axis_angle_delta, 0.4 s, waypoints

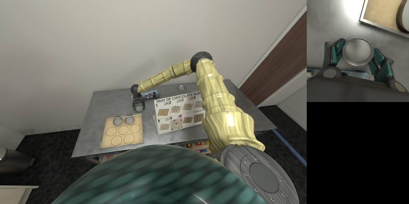R 727 -101 834, 0 0 -100, 21 98 0, 77. Base. Head -20 50. Camera 124 -27 1620, 60 -22 -77, -34 -94 0

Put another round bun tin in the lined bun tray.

position: -2.5 4.7 5.9; rotation: 0.98 -0.18 0.06 0.5; gripper: 7.3
base: 0.0 0.0 0.0
head: 0.1 -0.1
